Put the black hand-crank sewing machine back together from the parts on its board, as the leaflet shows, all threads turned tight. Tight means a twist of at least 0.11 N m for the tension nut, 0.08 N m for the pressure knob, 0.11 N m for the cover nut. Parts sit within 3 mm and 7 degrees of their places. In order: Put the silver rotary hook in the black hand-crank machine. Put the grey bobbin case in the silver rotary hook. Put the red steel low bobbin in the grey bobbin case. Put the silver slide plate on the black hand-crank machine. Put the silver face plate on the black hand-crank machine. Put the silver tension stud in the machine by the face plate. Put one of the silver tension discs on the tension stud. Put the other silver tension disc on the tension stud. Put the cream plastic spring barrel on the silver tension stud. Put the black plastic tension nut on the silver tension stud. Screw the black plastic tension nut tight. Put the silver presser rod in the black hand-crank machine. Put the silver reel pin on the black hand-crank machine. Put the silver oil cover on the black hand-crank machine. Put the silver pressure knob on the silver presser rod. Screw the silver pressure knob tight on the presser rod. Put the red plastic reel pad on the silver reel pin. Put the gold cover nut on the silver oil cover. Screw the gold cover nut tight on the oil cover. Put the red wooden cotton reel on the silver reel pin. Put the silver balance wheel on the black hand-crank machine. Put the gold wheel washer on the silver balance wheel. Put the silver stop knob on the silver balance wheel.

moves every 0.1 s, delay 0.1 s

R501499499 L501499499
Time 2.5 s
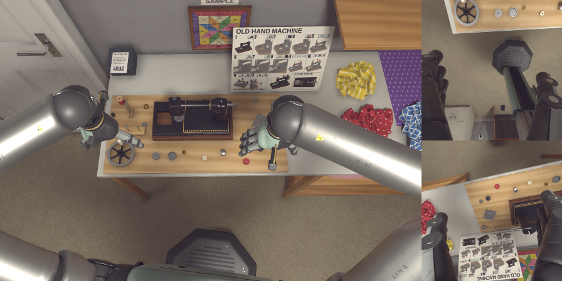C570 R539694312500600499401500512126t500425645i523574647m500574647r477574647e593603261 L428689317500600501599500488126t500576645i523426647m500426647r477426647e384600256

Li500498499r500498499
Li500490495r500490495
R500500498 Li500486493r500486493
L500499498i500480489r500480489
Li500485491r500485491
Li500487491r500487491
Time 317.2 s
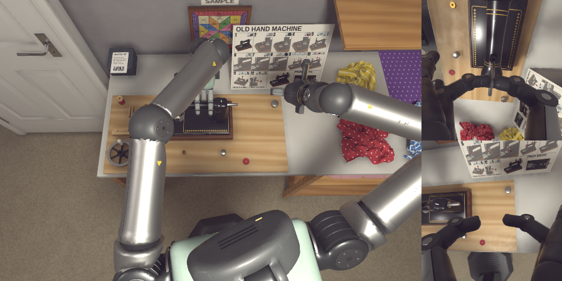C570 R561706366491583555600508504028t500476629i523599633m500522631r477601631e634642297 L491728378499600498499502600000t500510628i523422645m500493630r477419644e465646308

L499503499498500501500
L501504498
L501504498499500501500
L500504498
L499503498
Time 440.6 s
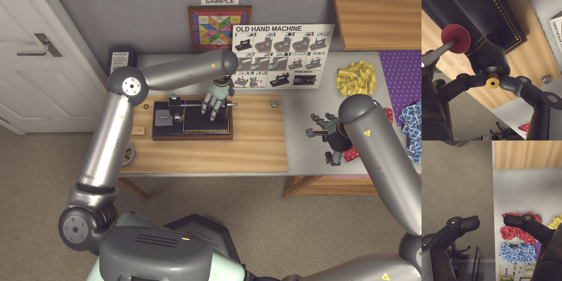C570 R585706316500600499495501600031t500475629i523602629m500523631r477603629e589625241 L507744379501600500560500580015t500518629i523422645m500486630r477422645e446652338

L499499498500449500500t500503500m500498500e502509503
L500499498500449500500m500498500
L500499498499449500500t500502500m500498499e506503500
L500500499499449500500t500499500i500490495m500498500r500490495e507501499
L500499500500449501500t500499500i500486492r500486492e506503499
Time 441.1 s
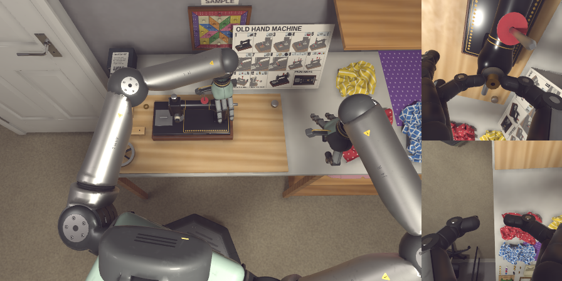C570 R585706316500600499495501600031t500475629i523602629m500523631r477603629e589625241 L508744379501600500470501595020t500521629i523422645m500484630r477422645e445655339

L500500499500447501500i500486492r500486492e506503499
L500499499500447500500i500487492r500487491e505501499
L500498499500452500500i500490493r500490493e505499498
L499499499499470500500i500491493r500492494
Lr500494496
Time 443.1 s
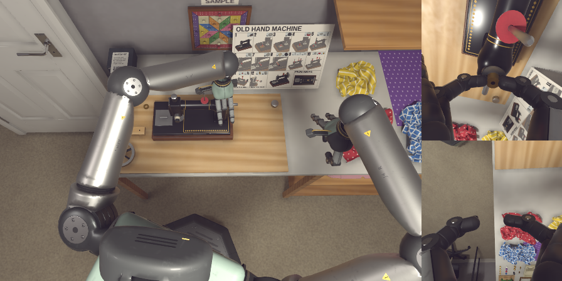C570 R585706316500600499495501600031t500475629i523602629m500523631r477603629e589625241 L508744379501600499498501600012t500517628i523409639m500488630r477410639e447650337

L497499499501548499500i500506504e501502501
L497499500501547499500t500494497m500510495r500503501e502503501
L497499500500547499500r500502501e502503500
L497499500500544499500r500503501e503502500
L497499500501528500500r500504502
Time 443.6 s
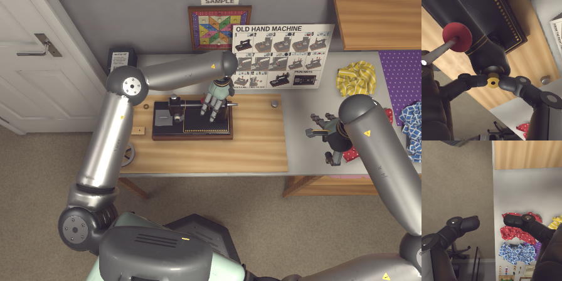C570 R585706316500600499495501600031t500475629i523602629m500523631r477603629e589625241 L507744379501600499570500572011t500517629i523415642m500488630r477414641e447650337

L498499500501510500500
Lm500509495r500505502
hold
Lt500495497m500507496r500502501
L498499499500496500500t500498499m500503499r500498499
L498499499500492500500t500501500m500500501r500497499
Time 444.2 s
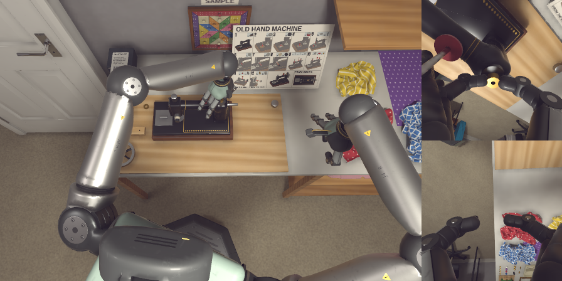C570 R585706316500600499495501600031t500475629i523602629m500523631r477603629e589625241 L507744379500600500580500560012t500518629i523415642m500488630r477420644e447650337

L498499499500484500500m500499500
L498499499500475499500t500501500
L498500500500463500500m500499499
L499500499499453500500t500503499m500497499
L501499498499449500500
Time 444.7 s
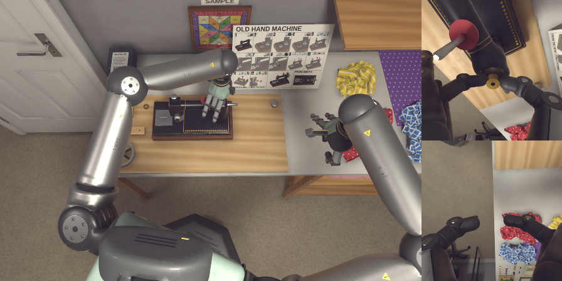C570 R585706316500600499495501600031t500475629i523602629m500523631r477603629e589625241 L507744379501600500545500589016t500519629i523415642m500486631r477417643e446652338

L500499499500448501500t500502500m500497500e504508501
L500499499500449501500t500500501i500493495m500497500r500492495e505502499
L500498499500449500500t500499500i500491494r500487492e505500499
L500499499500448500500t500498500i500490493r500487491e505501499
L499500499499448500500i500489492r500488491e506502499
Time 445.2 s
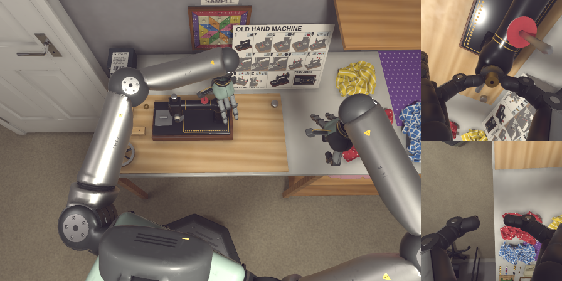C570 R585706316500600499495501600031t500475629i523602629m500523631r477603629e589624241 L508743379501600500452500588021t500521629i523409638m500482630r477408638e446655339

L500499499499448500500i500491493r500492493e505503499
L499499500500451500500i500493494r500494495e505501499
L499499499500470500500
hold
Li500498498
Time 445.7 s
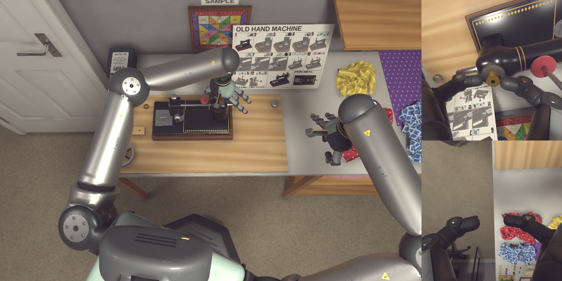C570 R585706316500600499495501600031t500475629i523602629m500523631r477603629e589625241 L508743379501600500405501531020t500520629i523399631m500482630r477398630e446655339

L498500499500500500500i500497497
hold
Lt500499500i500498498m500501500
L499499499500504500500t500495500m500504500
L499499499500507500500
L499499499500510500500t500499500m500504500
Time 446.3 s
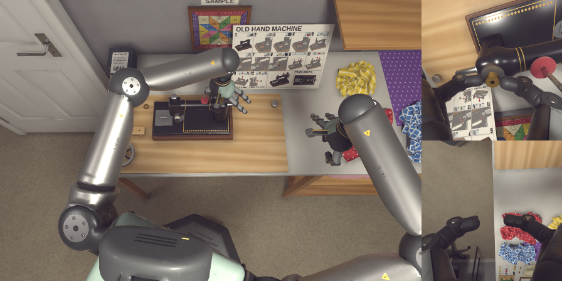C570 R585706316500600499495501600031t500475629i523602629m500523631r477603629e589625241 L508744379501600500406501533018t500519629i523400632m500483630r477398629e446655339

L499500498500514500500t500502500i500497497m500504500
L499500498500522500500t500500499m500502499
L499499498500530500500t500496498i500499499m500505497r500504503
L498499498501538499500t500493496i500503502m500508495r500506505e504490496
L498499499501544499500i500505504r500506505
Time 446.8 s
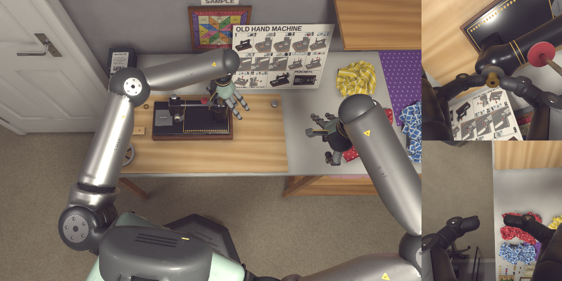C570 R585706316500600499495501600031t500475629i523602629m500523631r477603629e589625241 L508744379500600499422501563015t500518629i523401632m500486630r477399630e447653338

L498499499500547499500t500493497i500506504m500508496r500506505e504496497
L498499498500548499500i500504503r500506505e502502500
L498499499501547499500r500507505e501505502
L497499499501548500500i500501500r500507504
L497498499501548500500r500507504e502502500
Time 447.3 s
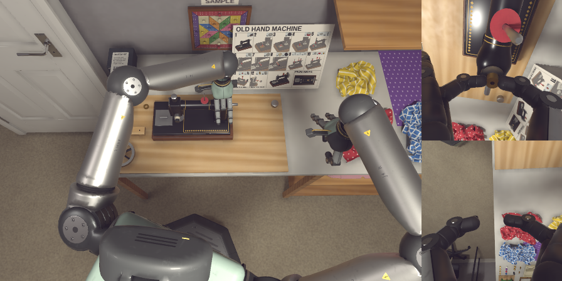C570 R585706316500600499495501600031t500475629i523602629m500523631r477603629e589625241 L508744379501600500497500600012t500516628i523411640m500487629r477408637e447650337

L497498499500547499500r500507504
L497499499500547499500r500507504e502503501
L497499499501545500500r500507504e502505501
L497499499501528500500
L497499499500510500500
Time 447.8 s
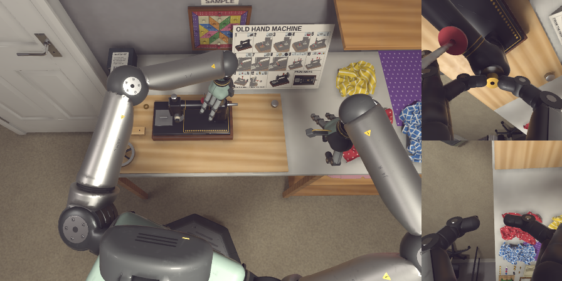C570 R585706316500600499495501600031t500475629i523602629m500523631r477603629e589625241 L508744379501600500575500566012t500516629i523416643m500487629r477418643e447650337

hold
hold
L497499499500496500500t500495498i500496497m500506498
L497499499500492500500t500498499i500498499m500502499
L497499499500484500500t500501500i500499500m500499500
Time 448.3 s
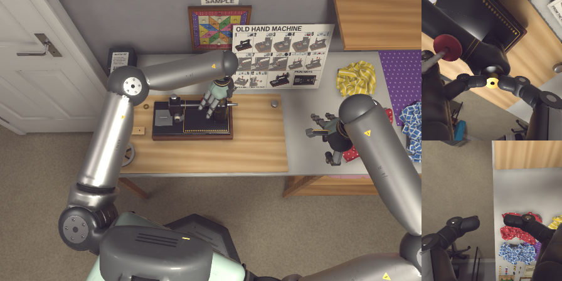C570 R585706316500600499495501600031t500475629i523602629m500523631r477603629e589625241 L508744379501600500580500560012t500516629i523417643m500487629r477421645e447650337

L498499499500475500500
L498499499500462500500t500501500
L498499499500453500500m500499499
L499500499500448500500t500502500i500497498m500498500r500496498e502510503
L500499498500448500500t500502499m500497500e504505501
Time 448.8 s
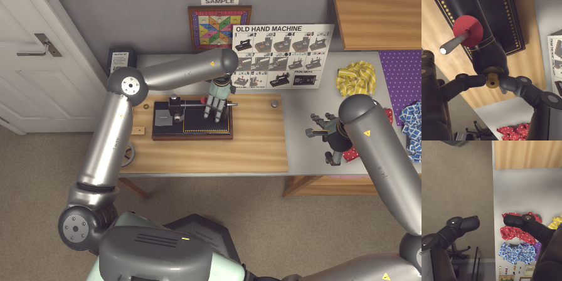C570 R585706316500600499495501600031t500475629i523602629m500523631r477603629e589625241 L507744379501600500536500593016t500519629i523416643m500485630r477421645e445654339

L500499498500449501500t500501500r500496498e505503499
L500499499499448500500i500493495r500491495e506502499
L500499500499448500500i500489492r500487492e506502499
L500499500500449500500i500489492m500500501r500485490e506501499
L500500499500449501500i500490492e505500498
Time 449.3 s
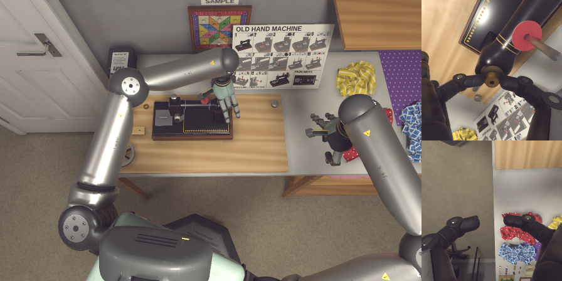C570 R585706316500600499495501600031t500475629i523602629m500523631r477603629e589625241 L508743379501600500443501582020t500520629i523409638m500482630r477411640e446655339

L499499499500452500500i500493494r500493494
L499499499500470500500r500495496
hold
Lr500496496
hold
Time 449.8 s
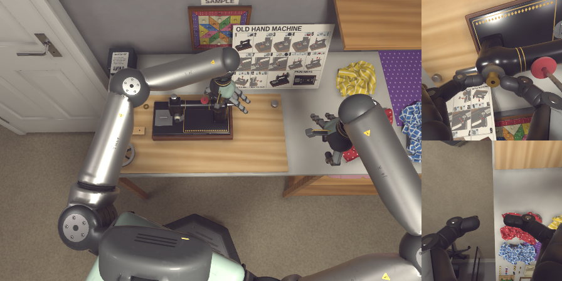C570 R585706316500600499495501600031t500475629i523602629m500523631r477603629e589625241 L508744379501600500405501531020t500520629i523398630m500482631r477400632e446656339

Lt500498500i500499499m500502500
L498499499500503500500t500495500m500505500r500497497
L498499499500507500500m500505500
L499499499500510500500t500501500m500505500e505497497
L499499498500514500500t500500499i500500501m500502499
L499499498500521500500t500497498i500503503m500506496r500498499
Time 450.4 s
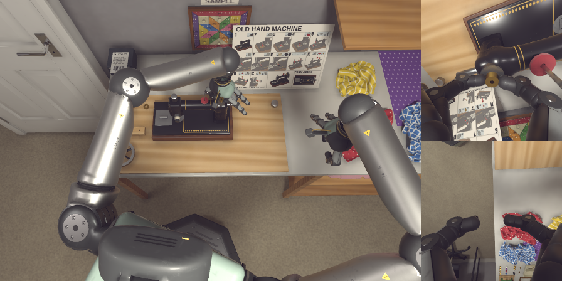C570 R585706316500600499495501600031t500475629i523602629m500523631r477603629e589625241 L508744379501600500408501539015t500518630i523397629m500485631r477401632e446655339

L498500498500530499500t500493496i500506505m500509494r500502502
L498500499500539499500i500508507m500509494r500505504
L498499499500545499500t500493497i500507506m500509496r500507505
L498499498501547499500i500505504r500507505
L497499499501547499500i500504503r500507505e503496498
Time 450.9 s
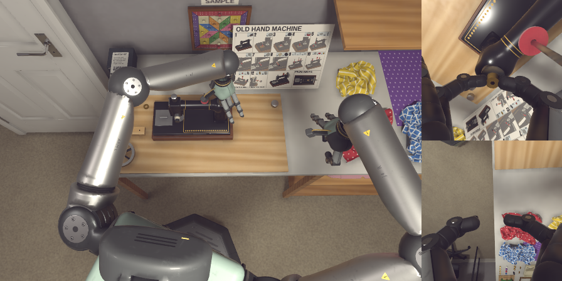C570 R585706316500600499495501600031t500475629i523602629m500523631r477603629e589625241 L508744379501600499447501585012t500517628i523406636m500487630r477405636e447652338

L497499499501548500500i500503502r500507504e503501500
L497499499501548500500r500506504e503504501
L497499499500547499500
L497499499500547499500i500502501r500504502e502502500
L497499499501548499500r500502501e502505502
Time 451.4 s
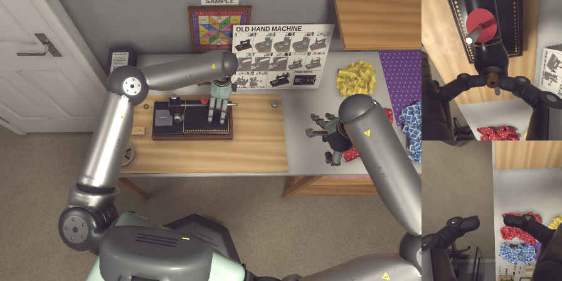C570 R585706316500600499495501600031t500475629i523602629m500523631r477603629e589625241 L508744379501600500532500595012t500517629i523411640m500487630r477414642e447650337

L497499499501545500500i500503502
L497499499500528500500i500503502r500502501
L498499499500510500500
Li500501500
hold
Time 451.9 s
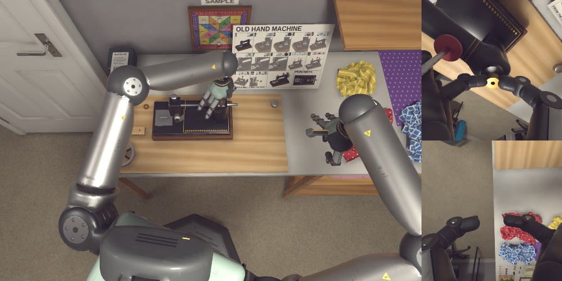C570 R585706316500600499495501600031t500475629i523602629m500523631r477603629e589625241 L507744379501600499581500559012t500517629i523414642m500488630r477418643e447649337

Lt500495498m500507497r500501500
L498499499500496500500t500498499i500499500m500502499
L498499499500492500500t500501500m500499500r500499500
L498499499500484500500i500501501
L498499499500475500500t500501500m500499500
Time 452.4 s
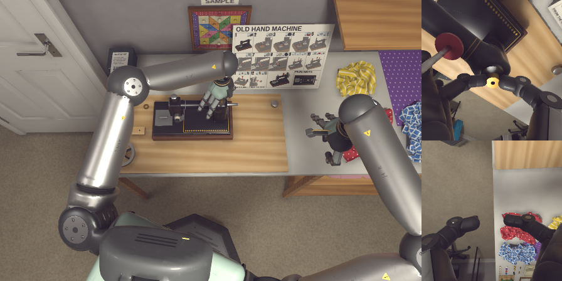C570 R585706316500600499495501600031t500475629i523602629m500523631r477603629e589625241 L507744379500600500578500563013t500518629i523413641m500487631r477419644e447650337

L498499499500464500500
L499499498500454500500t500503499m500497499
L500499498500449500500
L500500499500448500500e504508502
L500500499500449500500t500499500i500492495m500498500r500492495e505503500
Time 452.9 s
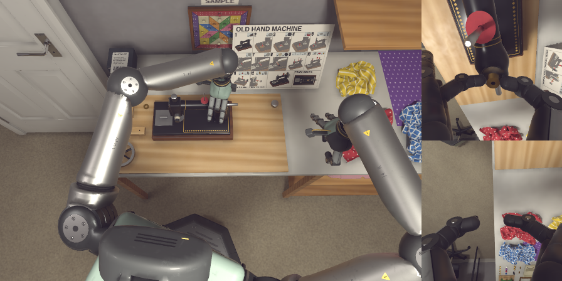C570 R585706316500600499495501600031t500475629i523602629m500523631r477603629e589625241 L507743379501600500517500599019t500520629i523415643m500484630r477417644e445655339

L501499499499448500500i500489492m500499501r500491494e506502499
L500499499499448500500r500485489e506502499
L499499499500448501500r500487490e505502499
L499499499500448501500i500488490r500489492e505502499
L499499500499452500500
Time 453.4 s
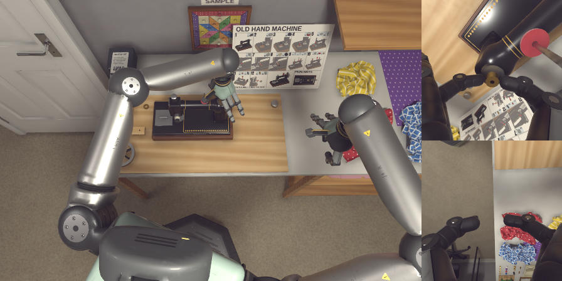C570 R585706316500600499495501600031t500475629i523602629m500523631r477603629e589625241 L508743379501600500428501570020t500520629i523408638m500482631r477404635e446655339

L499499500500470500500i500490492r500497497e504503500
Li500496496
L499499498500499500500i500498498r500499499
hold
L499499499t500498500m500502500
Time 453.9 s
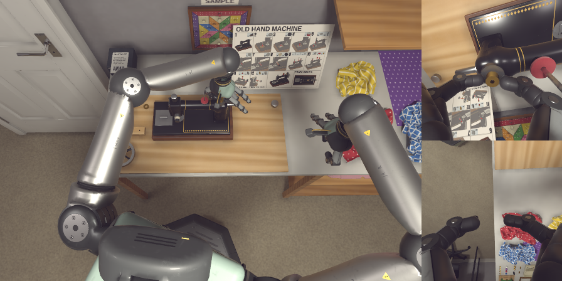C570 R585706316500600499495501600031t500475629i523602629m500523631r477603629e589624241 L508744379501600500405501530020t500520629i523399630m500482631r477398629e446655339

L499499499500504500500t500495500m500505500
L499499499500507500500m500505500
L499499499500510499500t500501500m500505500
L499499498500514499500t500500499m500501499
L499499498500522500500t500498498i500502501m500504497r500502502
